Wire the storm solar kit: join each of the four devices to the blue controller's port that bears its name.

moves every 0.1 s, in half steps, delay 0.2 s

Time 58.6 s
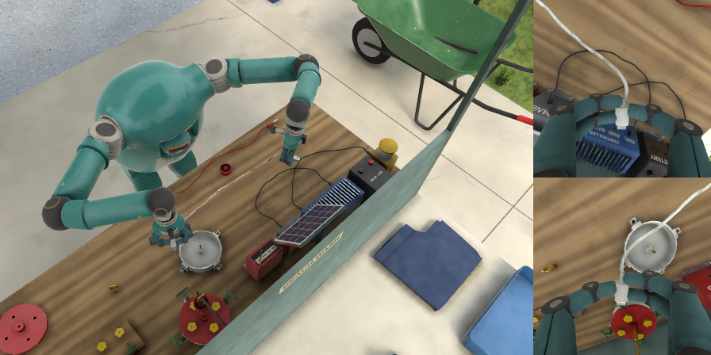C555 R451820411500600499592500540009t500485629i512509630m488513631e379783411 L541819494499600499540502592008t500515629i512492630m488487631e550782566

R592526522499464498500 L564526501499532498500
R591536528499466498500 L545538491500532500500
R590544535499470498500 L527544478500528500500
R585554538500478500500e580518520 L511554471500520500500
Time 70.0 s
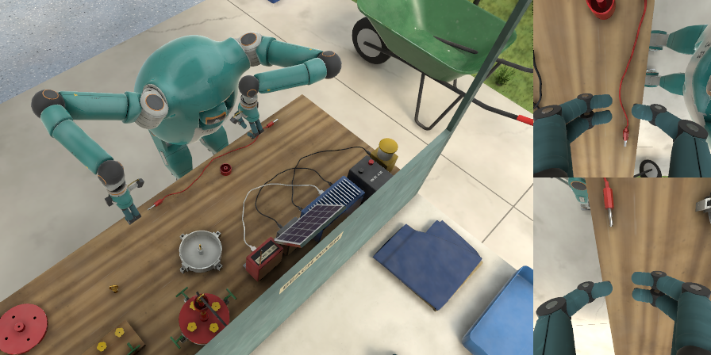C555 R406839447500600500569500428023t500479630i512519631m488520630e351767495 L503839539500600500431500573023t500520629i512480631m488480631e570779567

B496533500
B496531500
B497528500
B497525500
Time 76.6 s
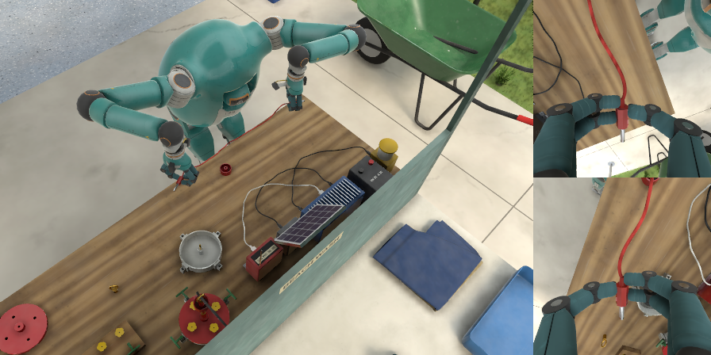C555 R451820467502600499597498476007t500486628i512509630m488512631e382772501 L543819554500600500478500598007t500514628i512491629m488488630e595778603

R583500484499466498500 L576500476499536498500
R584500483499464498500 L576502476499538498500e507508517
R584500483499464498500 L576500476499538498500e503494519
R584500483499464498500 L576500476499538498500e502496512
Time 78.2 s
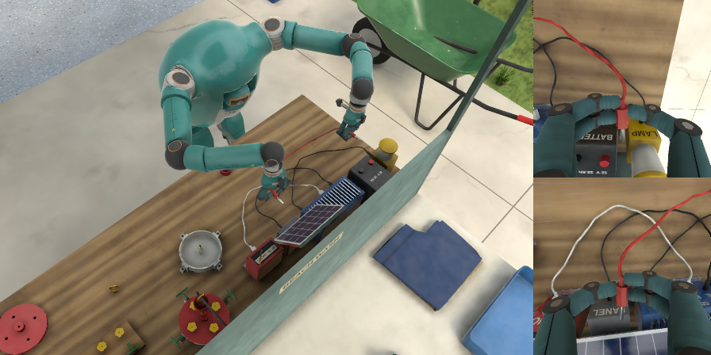C555 R524829463505600503572494569007t500486628i512509630m488512631e450792472 L595829530501600500572500570007t500514628i512491629m488488630e597787603

R569554551500500500500 L473554460
R561548544 L480550468
R548544537 L487546477
R536540528 L494540485
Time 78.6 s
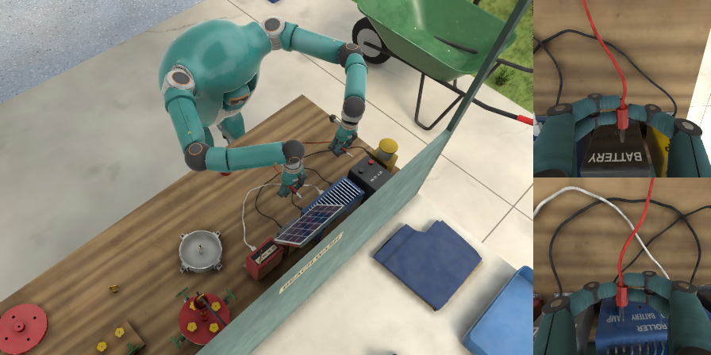C555 R542841475506600503567494574007t500486628i512509630m488512631e464797475 L589841520501600500577499564007t500514628i512491629m488488630e594792594

R525532516 L501532493
R516524507 L504524498
L503512501
R501504502 L500502500
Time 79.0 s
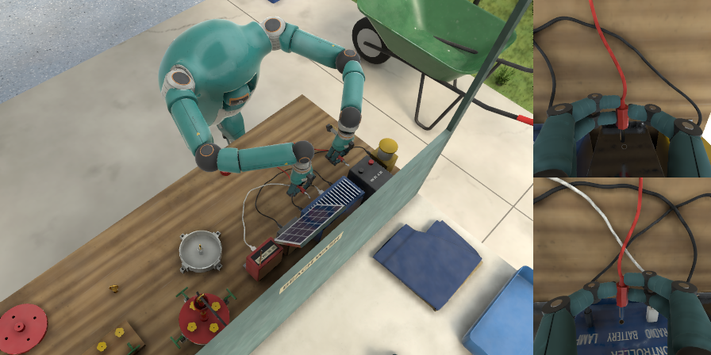C555 R550849481506600503567494574007t500486628i512509630m488512631e472802478 L588850517501600500576499565007t500514628i512491629m488488630e593797591

hold
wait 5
L499500498
hold
hold
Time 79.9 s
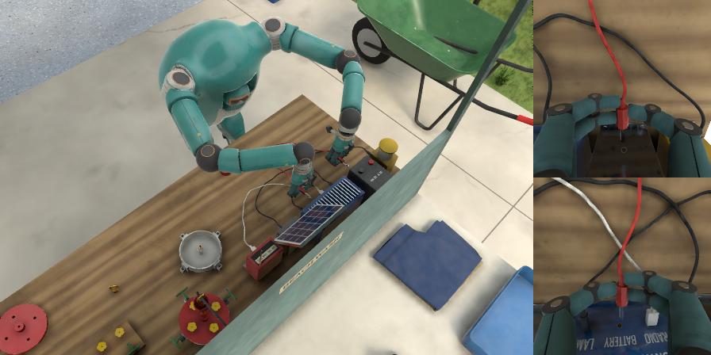C555 R550850481506600503567494574007t500486628i512509630m488512631e473803478 L588850517501600500576500565007t500514628i512491629m488488630e593797591

hold
R508506489 L511504494497500499500
R513512479501502502500 L522508486497502499500
R514510481 L521508484
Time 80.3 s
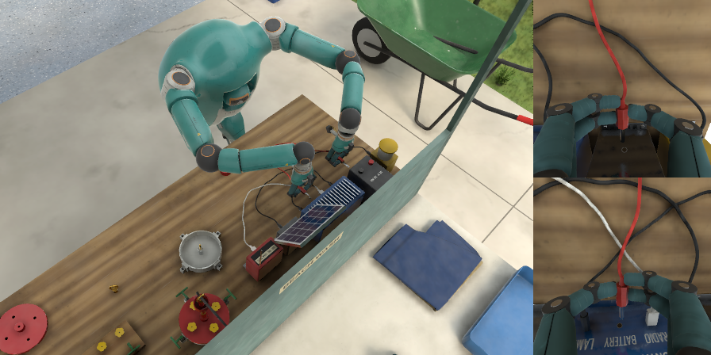C555 R550850481506600503567494574007t500486628i512509630m488512631e473803478 L588850517501600500576500565007t500514628i512491629m488488630e593797591

R513504486 L514504488
R510502490 L510500490
R507502492 L509500491
R507500492 L509500491
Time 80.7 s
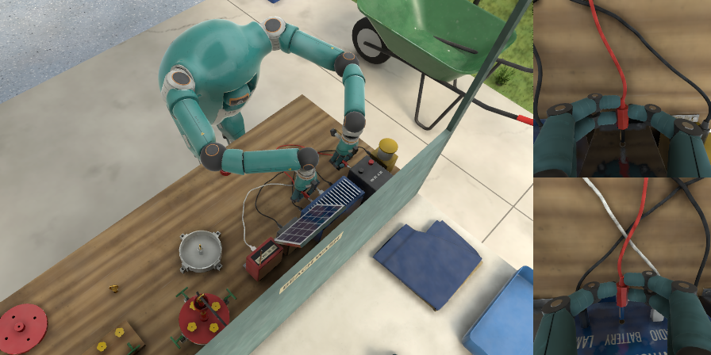C555 R553852477505600503568494573007t500486628i512509630m488512631e476803480 L592852514501600499577500564007t500514628i512491629m488488630e591798589

R509500491 L509500491
hold
hold
R500500500
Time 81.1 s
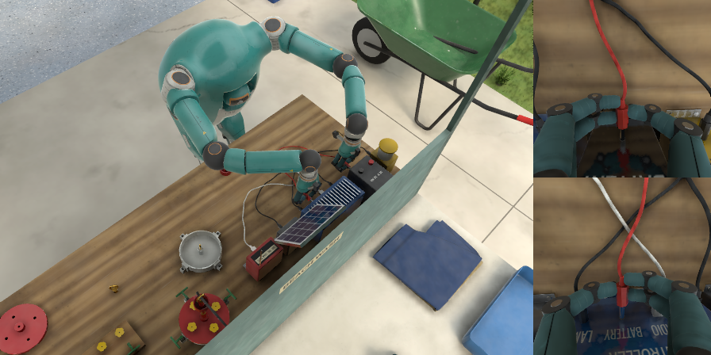C555 R555852475505600503568494573007t500486628i512509630m488512631e478803481 L594852512501600499577500564007t500514628i512491629m488488630e590798587

hold
R502500499 L502500499
R506500494 L506500494
R510500490 L510500490
R511500487 L511500487
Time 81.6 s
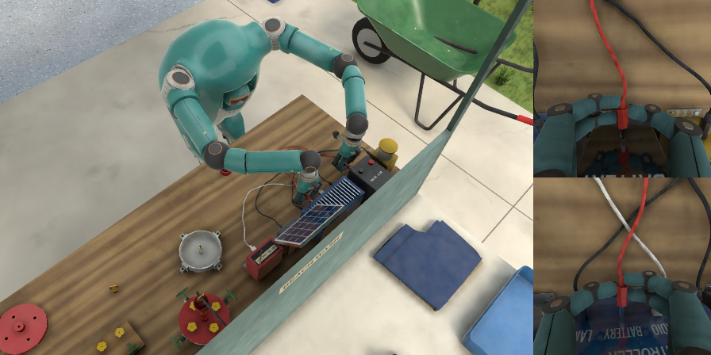C555 R555852475505600503568494573007t500486628i512509630m488512631e478803481 L594852511501600499577500564007t500514628i512491629m488488630e590798587

R511500487 L513498486
R515500485 L516500484
R514502483 L516500484
R515502482 L518500483
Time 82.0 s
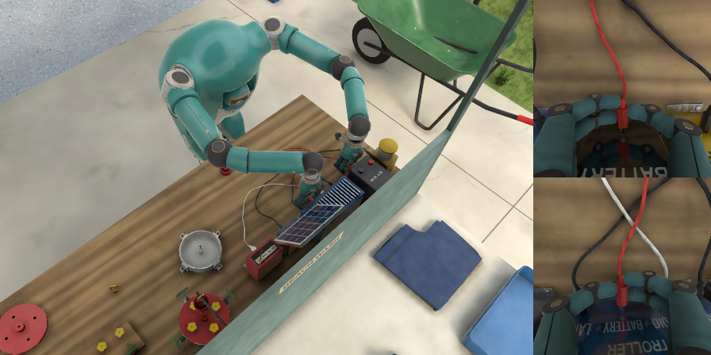C555 R557852473505600503568494573007t500486628i512509630m488512631e481803482 L596852509501600499577500564007t500514628i512491629m488488630e588798584

R519502480 L521500479
R520502478 L524500478
R519502480 L521500479
R514500483 L516498484
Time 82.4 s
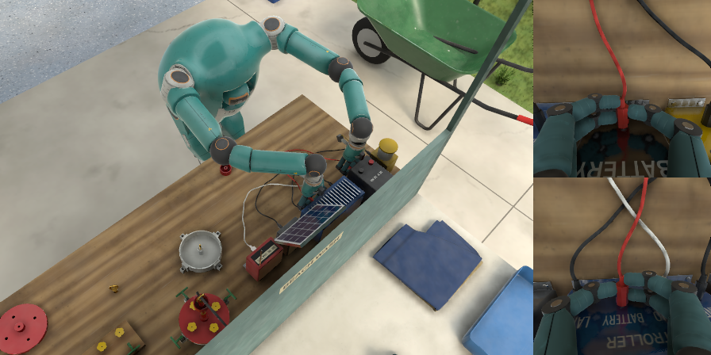C555 R559852471505600503568494573007t500486628i512509630m488512631e484802485 L598852507501600499577500564008t500514628i512491629m488488630e586799581

hold
hold
R506502494 L507500496
R498502501e484494488 L497500504
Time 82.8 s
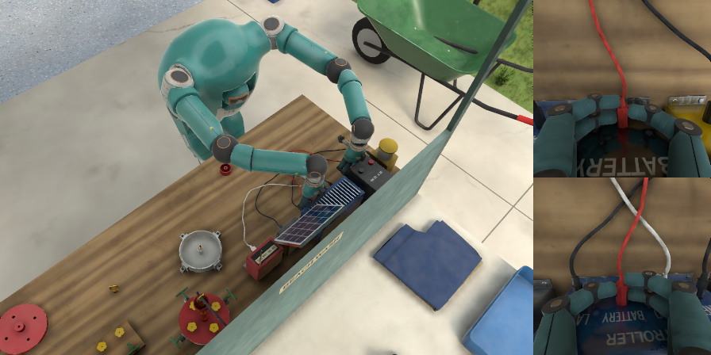C555 R559852470505600503567494574007t500486628i512509630m488512631e485802486 L598852507501600499577500564008t500514628i512491630m488488630e584799579

R496502502 L497500504e509492511
R498500501
L499498503
hold
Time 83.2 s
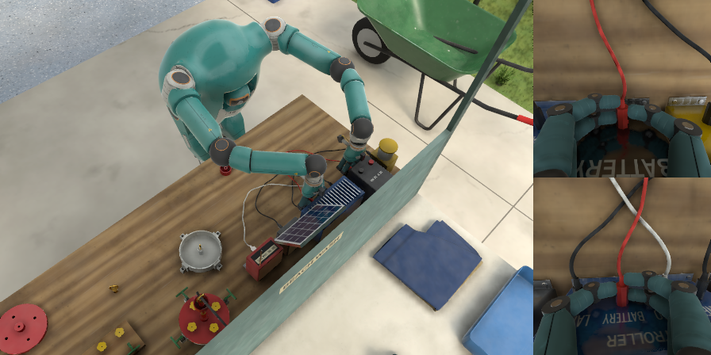C555 R559852470506600503568494573007t500486628i512509630m488512631e483801483 L598852507501600498577500564007t500514628i512491630m488488630e587798582

hold
L500500500
hold
hold
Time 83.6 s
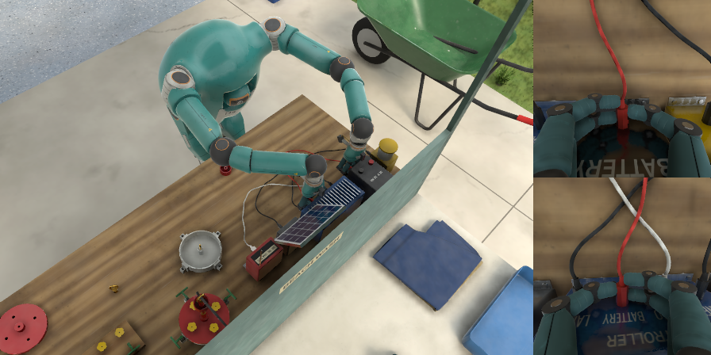C555 R559852470506600503568494573007t500486628i512509630m488512631e483801484 L598852507501600499577500564007t500514628i512491630m488488630e586798582

hold
Rt500516490i500487492m500484491 Lt500484490i500514493m500515492
Rt500512493i500491494m500488493 Lt500487493i500510495m500511494
Rt500503498i500500498m500497497 Lt500496497i500500498m500502497
Rt500495501i500508500m500505499 Lt500505501i500492500m500495500
Rt500493502i500510501m500507500 Lt500506501i500490500m500493500
Rt500493502i500510501m500507500 Lt500507501i500490501m500493500
Rt500494502i500505501m500507501 Lt500504501i500495501m500496501
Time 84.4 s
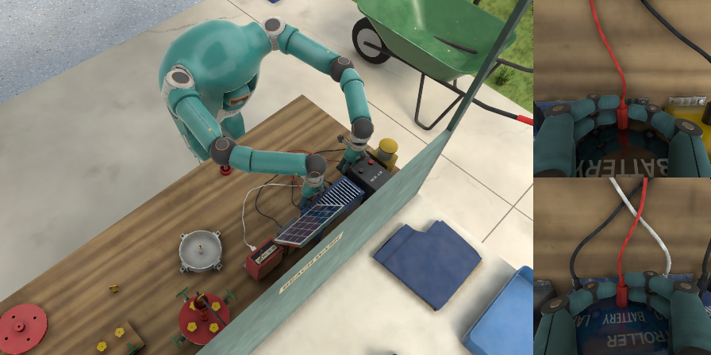C555 R559852470505600503568494573010t500485628i512511630m488514630e483801484 L598852507501600499577500564011t500515628i512488630m488486630e586798582

Rt500494501m500508501 Lt500501500m500499500
Rt500494501m500508502 L500500500i500501500
Ri500499500m500509503 Lm500501500
Rt500494502 L500498500
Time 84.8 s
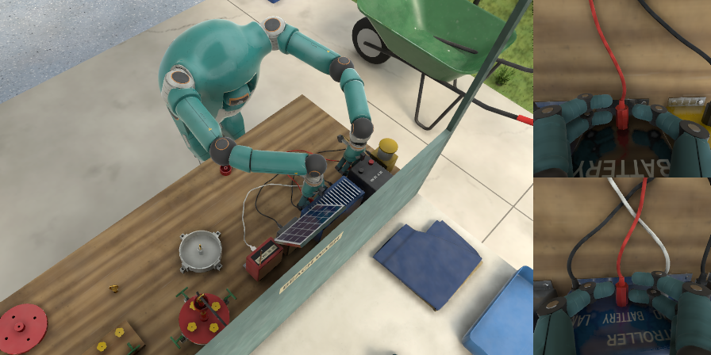C555 R559852471505600503568494573019t500482629i512520631m488515629e483801484 L598852507501600499577500564024t500521630i512480631m488480631e586798582

R497492499m500508503 L496486502
R493474504m500506503 L494468506
R483450514t500497502m500500501 L484448516
R474436528498500501500t500502500m500496499 L473436529500498500500
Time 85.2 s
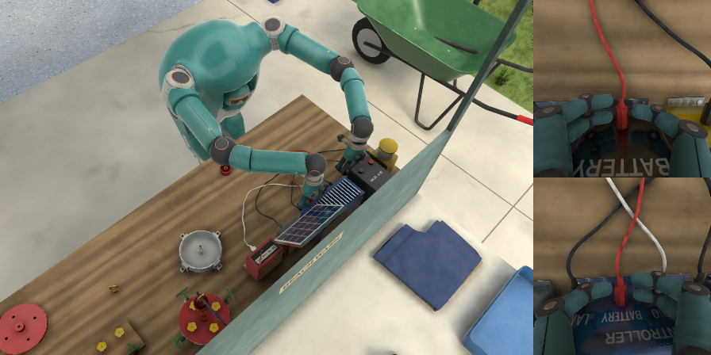C555 R559851471506600504568494573024t500479629i512519631m488521630e483801484 L598852508501600499577500564022t500520629i512481630m488481630e586797582

R465432540497504504500t500504499m500495498 L463432541501496502500
R458434548498506505500m500496499 L457436547501494502500
R455448550498506505500 L455450548503494501500e518470536
R455462548498504505500e473480488 L455462548504496503500
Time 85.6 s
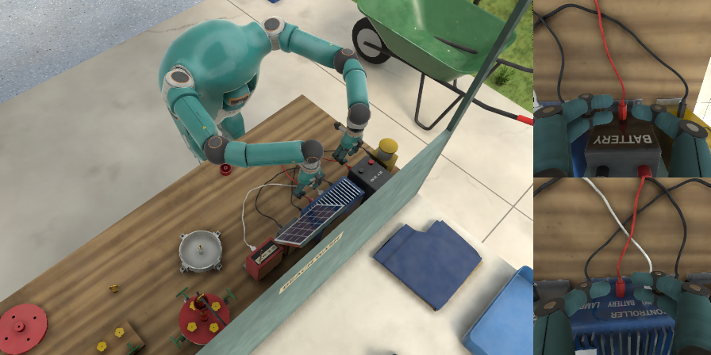C555 R554839476505600502569496572026t500478630i512519631m488521631e478796481 L592838513501600498576500565022t500520629i512481630m488481630e590791588

R461472542500504504500e472474490 L461472542502496504500
R469480535500504504500e474468494 L468480534
R478486526e482478496 L476488527501498502500
R485492518e489492497 L483494519503498501500
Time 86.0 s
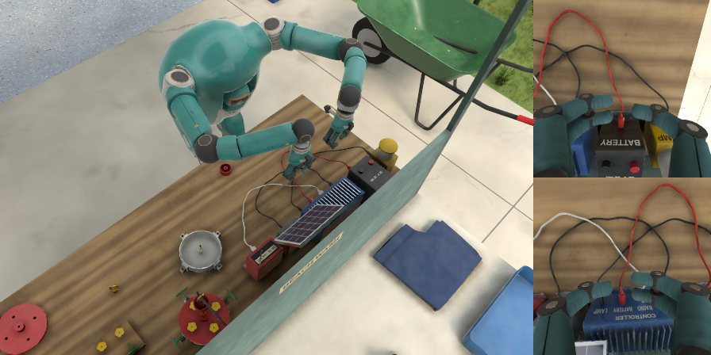C555 R545830485502600500571499570023t500479629i512519631m488519631e472790478 L584830522500600500574500567022t500520629i512481630m488481630e594786596

R491496509e495496498 L491496509
R496498502
hold
hold
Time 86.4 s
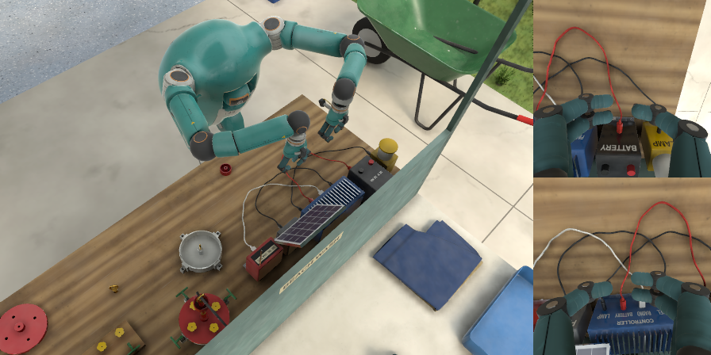C555 R540827491500600500572500569023t500479629i512519631m488519631e469787478 L579827527500600500573500569022t500520629i512481630m488481630e595785598

hold
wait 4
R500500500500502500500
hold
hold
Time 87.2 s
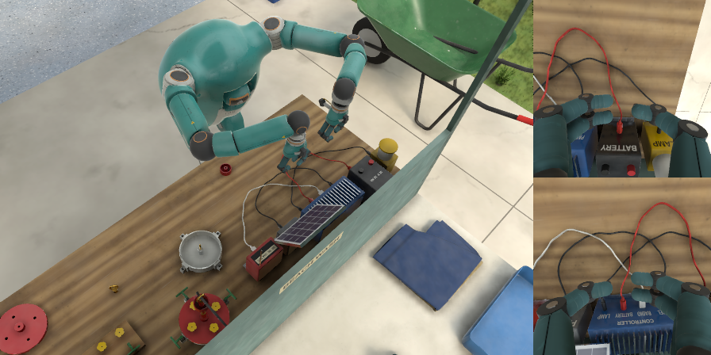C555 R540827491500600500572500569023t500479629i512519631m488519631e469787478 L579827528500600500573500569022t500520629i512481630m488481630e595785598

hold
hold
hold
hold
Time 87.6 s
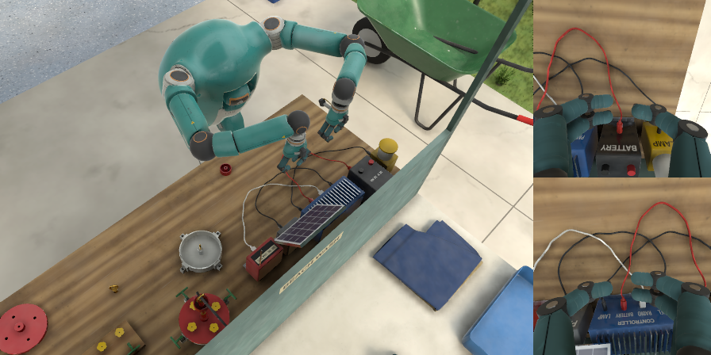C555 R540827491500600500573500568023t500479629i512519631m488519631e469787478 L579827528500600500573500569022t500520629i512481630m488481630e595785598

hold
hold
hold
hold
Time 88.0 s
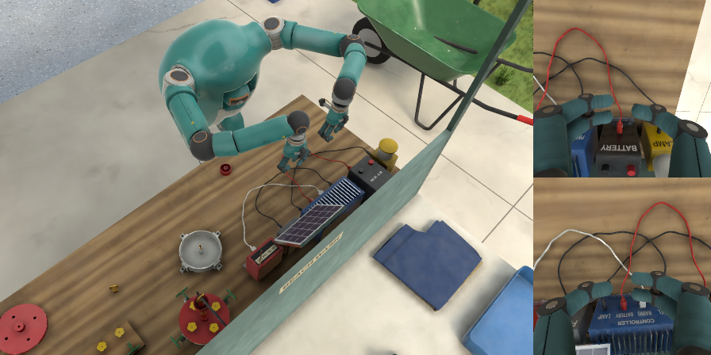C555 R540827491500600500573500568023t500479629i512519631m488519631e469787478 L579827528500600500573500569022t500520629i512481630m488481630e595785598

done
